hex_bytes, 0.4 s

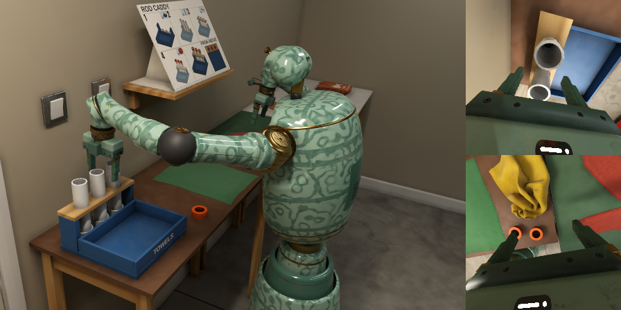R 154 630 1767, -18 98 8, 42 1 91, 110. L -346 610 1137, -6 100 2, 90 6 -44, 76. Base. Camera 805, 3 42 91, 100 -7 0

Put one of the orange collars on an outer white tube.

80080080080080080000084596959A85381A6594FF800800800
